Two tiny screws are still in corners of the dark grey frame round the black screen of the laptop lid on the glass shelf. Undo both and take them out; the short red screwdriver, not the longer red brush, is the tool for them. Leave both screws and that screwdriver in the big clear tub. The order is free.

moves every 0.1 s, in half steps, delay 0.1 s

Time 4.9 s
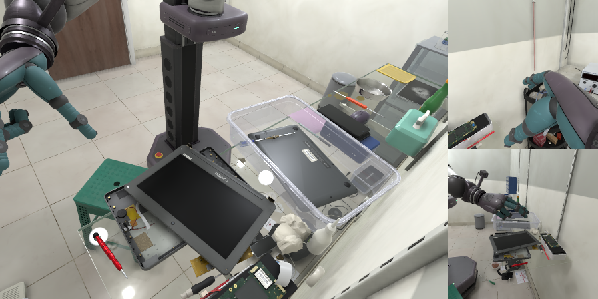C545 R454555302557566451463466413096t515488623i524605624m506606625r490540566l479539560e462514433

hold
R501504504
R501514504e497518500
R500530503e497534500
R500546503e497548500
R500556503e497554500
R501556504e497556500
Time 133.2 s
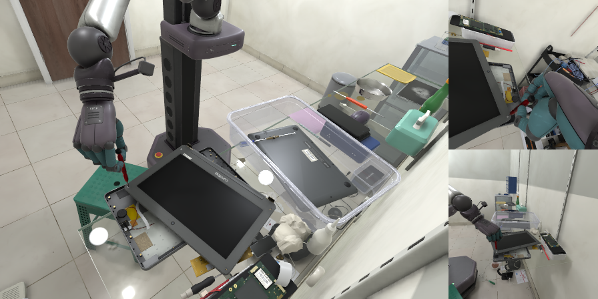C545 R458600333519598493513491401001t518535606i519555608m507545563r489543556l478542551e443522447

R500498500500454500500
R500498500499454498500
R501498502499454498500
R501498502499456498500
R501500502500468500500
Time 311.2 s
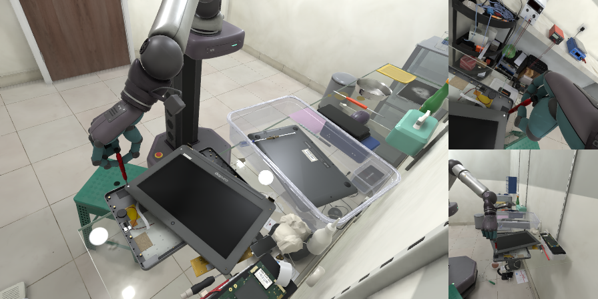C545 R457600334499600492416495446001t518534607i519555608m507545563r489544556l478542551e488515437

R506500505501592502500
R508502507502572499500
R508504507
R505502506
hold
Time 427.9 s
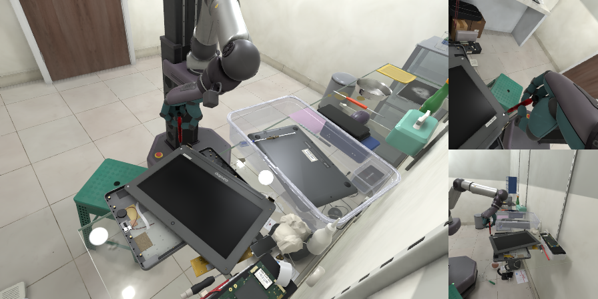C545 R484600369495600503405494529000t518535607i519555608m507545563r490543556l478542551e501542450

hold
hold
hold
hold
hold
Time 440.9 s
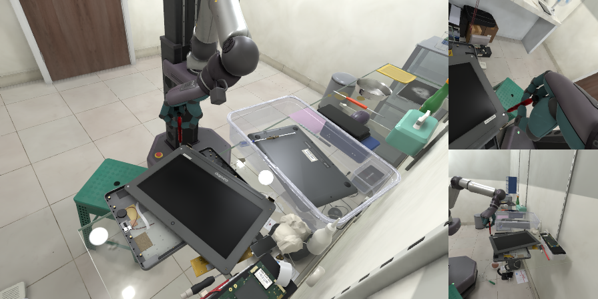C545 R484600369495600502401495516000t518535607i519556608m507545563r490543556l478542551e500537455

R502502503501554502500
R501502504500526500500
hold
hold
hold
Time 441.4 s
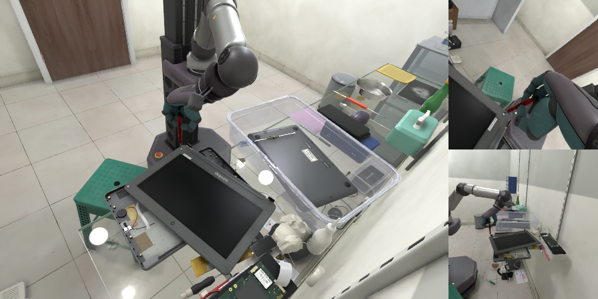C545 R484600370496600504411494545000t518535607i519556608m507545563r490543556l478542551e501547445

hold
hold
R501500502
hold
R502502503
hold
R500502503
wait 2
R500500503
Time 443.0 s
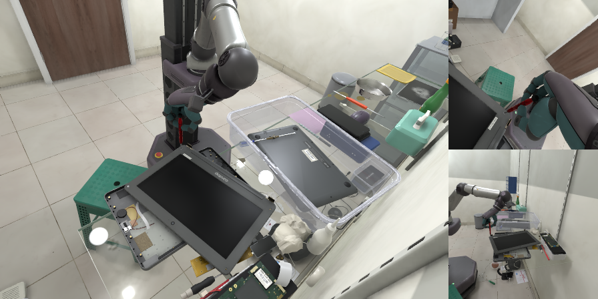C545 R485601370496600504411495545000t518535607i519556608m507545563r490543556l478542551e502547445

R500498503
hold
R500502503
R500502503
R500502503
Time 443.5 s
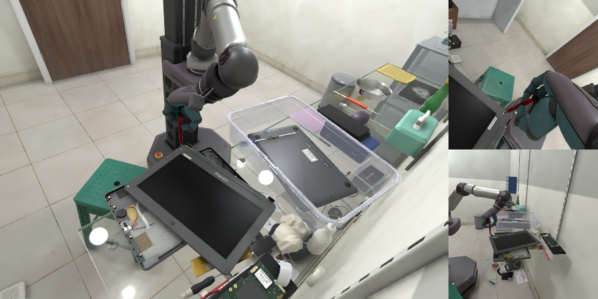C545 R485601370496600504411495545000t518535607i519556608m507545563r490543556l478542551e502547445

hold
R500500503
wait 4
R498500501
hold
hold
R500500503500486500500
R500500503500472500500
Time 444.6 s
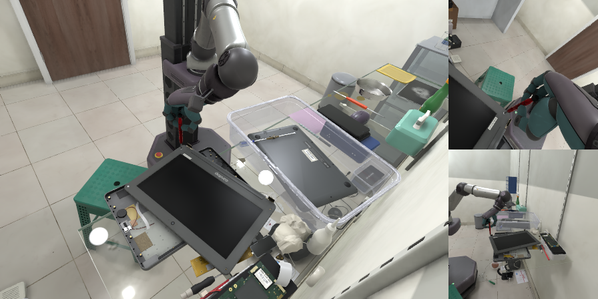C545 R484601370496600504411495545000t518535606i519556608m507545563r490543556l478542551e502547445

R500500503500460500500
R500500503500454500500
R498500501500454500500
R498500501500454500500e488462540
R498500501500454500500
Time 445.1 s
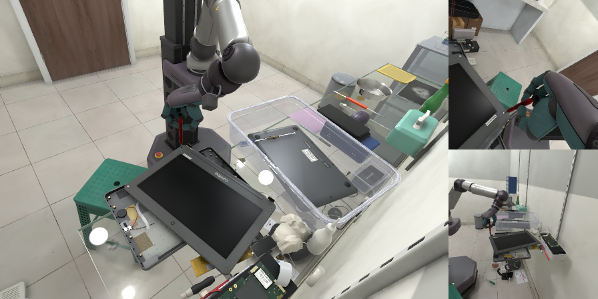C545 R484601370495600503403495522000t518535606i519556608m507545563r490543556l478542551e502540452

R497500502500454500500
R498498501500454500500
R498500501500454500500
R497500500498454501500
R497500500498454501500
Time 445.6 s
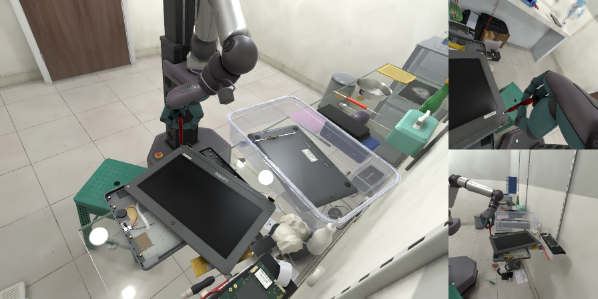C545 R484601370495600502401495490000t518535606i519556608m507545563r490543556l478542551e499533460

R498500501500454500500
R498500501500454500500
R498500501500454500500
R498500501500454500500
R500498500500456500500
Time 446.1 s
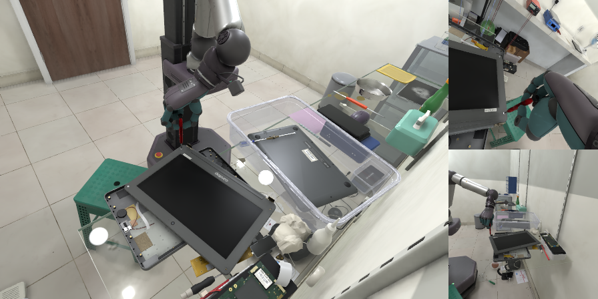C545 R484601369494600500409494459000t518535606i519556608m507545563r490543556l478542551e496528468

R497500500500456500500
R499500498500454500500
R498500501500454500500
R498500501498454501500
R498498501497454500500
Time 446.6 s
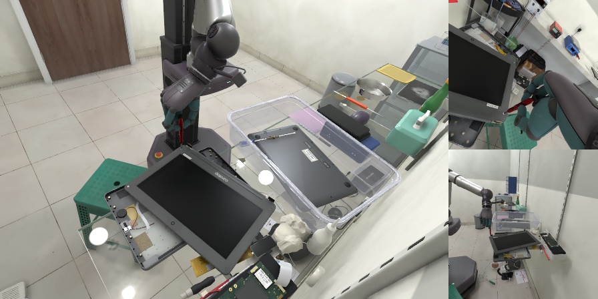C545 R484601369494600498426495433000t518535606i519556608m507545563r490543556l478542551e492524474

R498500501499454498500e471488525
R497500500500456500500
R499500498500456500500
R499500498500454500500
R500500500500454500500
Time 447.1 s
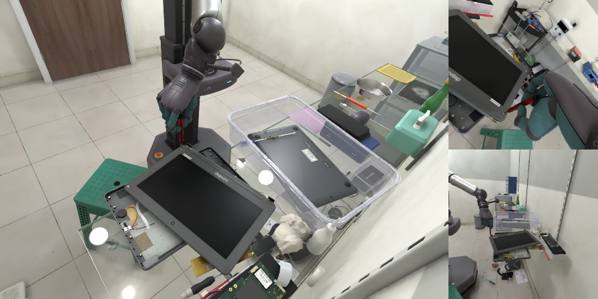C545 R484601368495600496451494413000t518535606i519556608m507545563r490543556l478542551e487522479

R498500501500454500500
R500500500500454500500
R500500500499454498500
R500500500499454498500
R498500501499454498500
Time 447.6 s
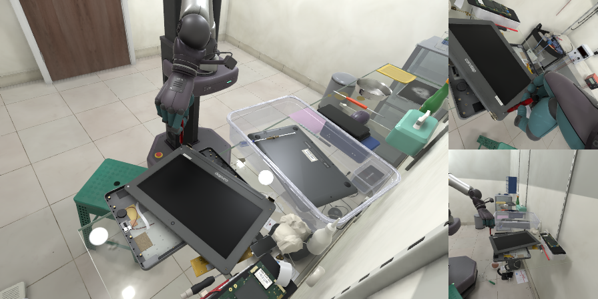C545 R484601368496600495481495402000t518535606i519556608m507545563r490543556l478542551e480521481

R498500501500454500500
R499500498500454500500
R499500498500454500500
R500500500500454500500e430522491
R500500500500454500500
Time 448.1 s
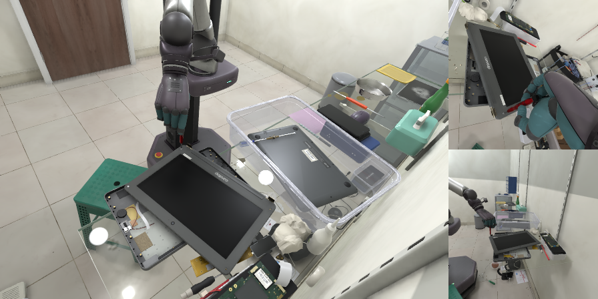C545 R484601368498600495513495401000t518535606i519556608m507545563r490543556l478542551e470523481

R501500502500454500500
R500500500499454498500
R500500500500454500500
R500500500500454500500
R501500502500454500500
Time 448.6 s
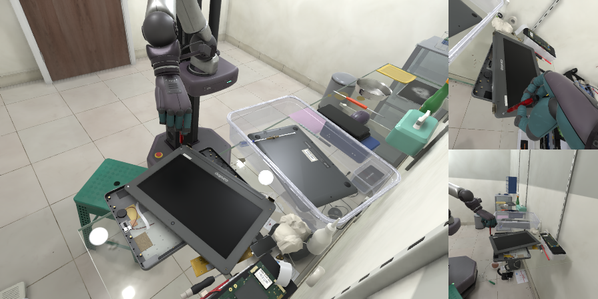C545 R484601367500600494544495410000t518535606i519556608m507545563r490543556l478542551e457529478

R501500502499454498500
R501500502499454498500
R501500502500454500500
R501500502500454500500
R501500502500454500500
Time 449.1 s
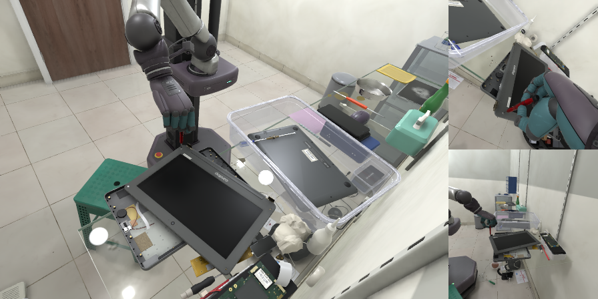C545 R485601367502600494570494429000t519535606i519556608m507545563r490543556l478542551e446537473

R501500502500454500500
R501500502500454500500
R503500500500454500500
R502500503500454500500
R502500503500454500500
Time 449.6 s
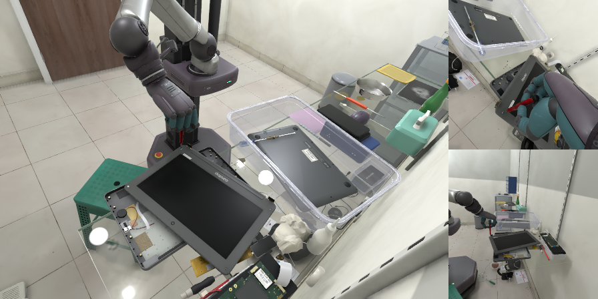C545 R485601367504600495589494454000t519535606i519556608m507545563r490543556l478542551e441545466

R502500503501456502500
R502500503501456502500
R502500503501456502500
R502502503500454500500
R502502503500454500500
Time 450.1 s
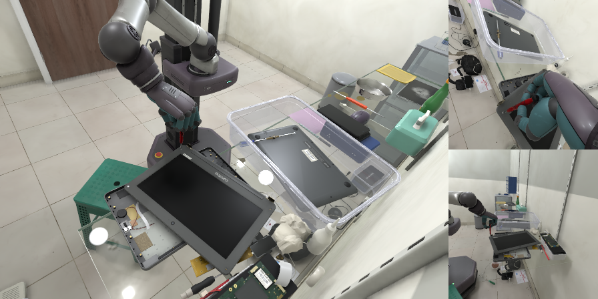C545 R485601368505600497599495484000t519535606i519556608m507545563r490543556l478542551e442553457

R502500503500454500500
R502500503500454500500
R502500503500454500500
R502500503500454500500
R502500503501456502500
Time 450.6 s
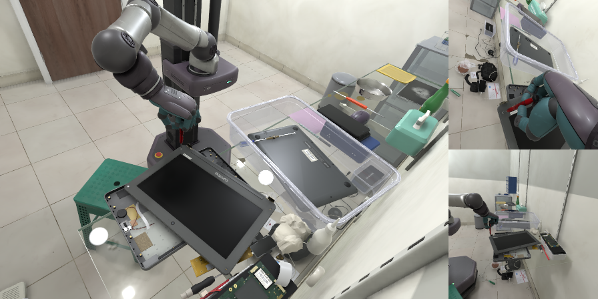C545 R486601368506600498598494516000t519535606i519556608m507545563r490543556l478542551e447560447

R502500503501468502500
hold
hold
hold
hold
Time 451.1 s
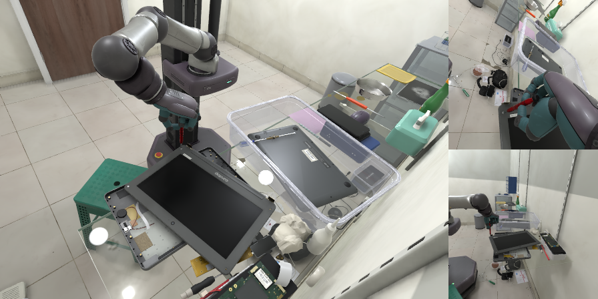C545 R486601368506600500593495536000t519535606i519556608m507545563r490543556l478542551e453565441

R500498503
R500496503
R501494502
R501492502500506500500
R497492502500532500500
R494492502500562500500e434458569
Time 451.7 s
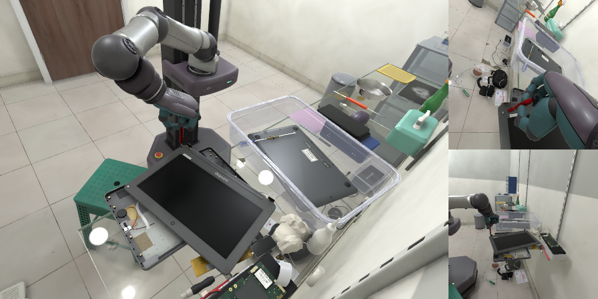C545 R486601368506600500594495535000t519535607i519556608m507545563r490543556l478542551e454565441

R492494503497586500500
R495496504497598500500
R497496502497602500500
R497498502499604498500
R497498502499604498500
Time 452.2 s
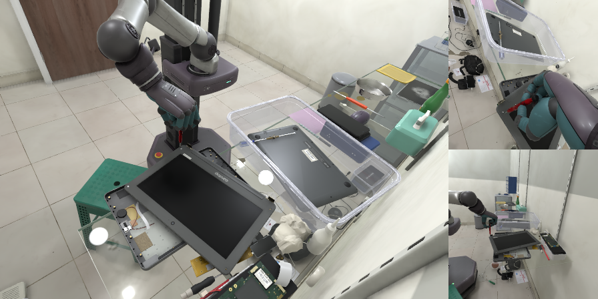C545 R485600368504600497597496477000t519535607i519556608m507545563r490543556l478542551e442553457

R495498504499604498500
R496498505497604500500
R495498504497602500500
R498498504497602500500
R498498504497602500500
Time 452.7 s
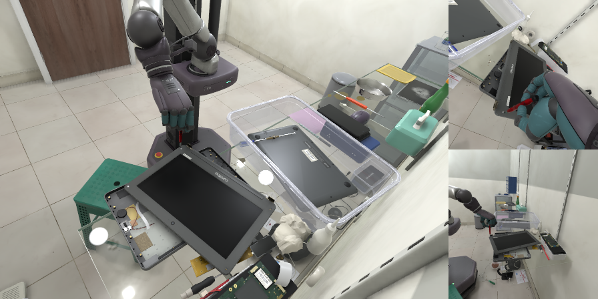C545 R484600368501600495558496419000t519535607i519556608m507545563r490543556l478542551e449534475

R498498504497602500500
R498496504497602500500
R499494506498602501500e620472511
R501492504498602501500
R500492503498602501500
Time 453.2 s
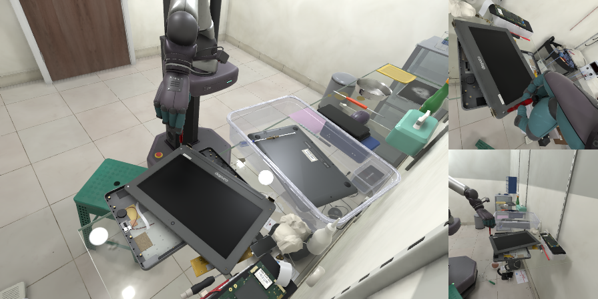C545 R484601368498600496491496401000t519535607i519556608m507545563r490543556l478542551e475522482

R498494501497602502500
R498494501498602504500
R500496503500604503500
R500496503500604503500
R501498504500604503500
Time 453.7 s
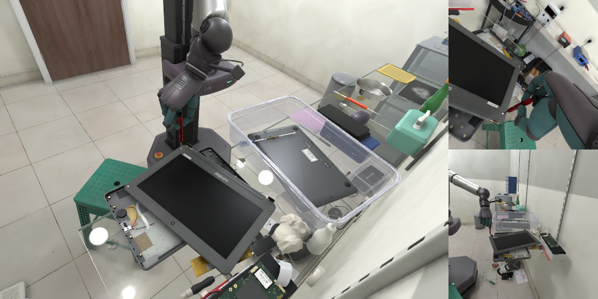C545 R483600369496600498428495430000t519535607i519556608m507545563r490543556l478542551e489523477

R502500503501602502500e541550415
R504500505501602502500
R504500505501602502500
R504500505501602502500
R505500504503602500500
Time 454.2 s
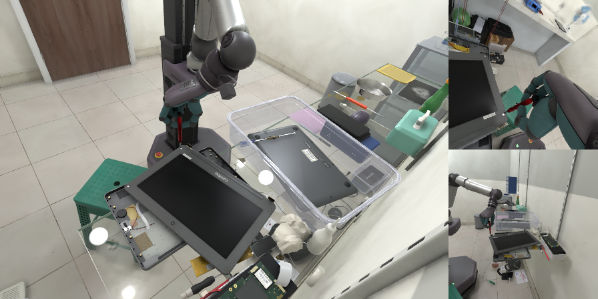C545 R483600369495600501400495494000t519535607i519556608m507545563r490543556l478542551e498532461

R505500504502598499500
R502502503502570499500
R501502504502540499500
R501502504
hold
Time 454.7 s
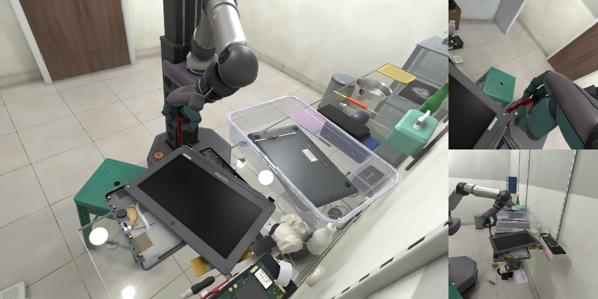C545 R484600370496600504411495545000t519535607i519556608m507545563r490543556l478542551e502546446

hold
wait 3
R500500503
R500502503
hold
R500502503
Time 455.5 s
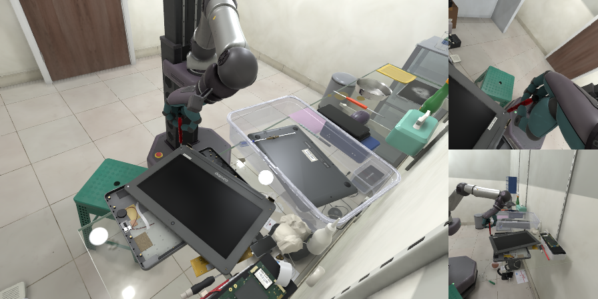C545 R484601370496600504411495545000t519535607i519556608m507545563r490543556l478542551e502547445

hold
hold
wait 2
R498500501500486500500
R498500501500472500500
R498500501500460500500e496462534
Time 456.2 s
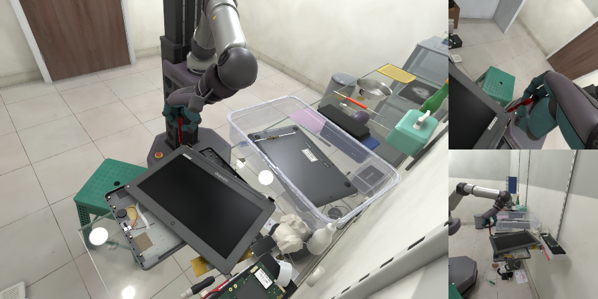C545 R484601370496600504410495542000t519535606i519556608m507545563r490543556l478542551e502547445

R500500503500454500500
R498500501498454501500
R498500501498454501500
R500500500500454500500
R498500501500454500500
